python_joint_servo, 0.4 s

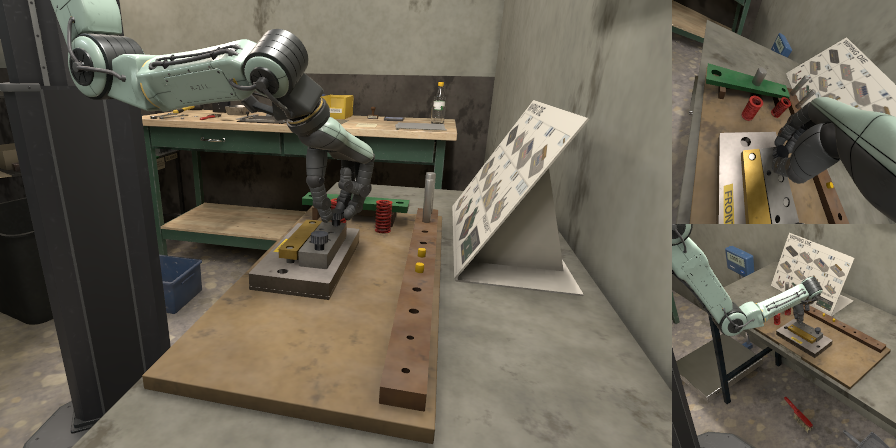R joints -37 14 83 34 -83 -66, 411 405 97, -1 0 -100, -24 97 0, 17, tips 19 37 148, 31 74 150, 8 74 150, -13 50 71. Torso joints 839. Base. Camera 1065 106 321, -86 39 -33, 41 91 2
arm.servo_j([-0.652, 0.249, 1.456, 0.592, -1.449, -1.160])
arm.gripper.move(0.017)
arm.move_thumb(0.019, 0.037, 0.148)
arm.move_index(0.031, 0.074, 0.150)
arm.move_middle(0.008, 0.074, 0.150)
arm.move_ring(-0.013, 0.050, 0.071)
torso.move(0.839)
base.move(0.000, 0.000, 0.000)

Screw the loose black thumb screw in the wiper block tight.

arm.servo_j([-0.735, 0.102, 1.648, 0.331, -1.193, -0.553])
arm.gripper.move(0.002)
arm.move_thumb(0.021, 0.048, 0.146)
arm.move_index(0.030, 0.067, 0.148)
arm.move_middle(0.008, 0.069, 0.148)
arm.move_ring(-0.013, 0.051, 0.068)
